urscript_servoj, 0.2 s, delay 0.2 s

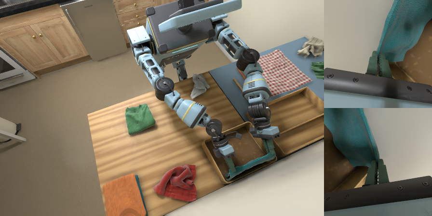R joints 121 1 -96 33 48 -35 -27, 872 -79 934, 89 6 -45, 46 -11 88, 4. L joints 121 10 -93 41 46 -35 -28, 874 133 932, 89 -6 -46, -46 -14 -88, 6. Torso joints 325. Base. Camera 847 -376 1704, -45 13 -88, 36 93 -5
servoj([2.1205, 0.0177, -1.6754, 0.5763, 0.8303, -0.6148, -0.4774]) # right
rq_move(246) # right
servoj([2.1055, 0.1687, -1.6205, 0.7105, 0.8077, -0.6143, -0.4808]) # left
rq_move(242) # left
set_torso([0.325])
set_base([0.000, 0.000, 0.0000])

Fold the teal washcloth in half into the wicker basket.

servoj([2.1203, 0.0646, -1.6492, 0.6758, 0.8999, -0.7084, -0.5289]) # right
rq_move(255) # right
servoj([2.1026, 0.2139, -1.6021, 0.7952, 0.9034, -0.6963, -0.5569]) # left
rq_move(238) # left
set_base([0.000, 0.000, -0.0001])
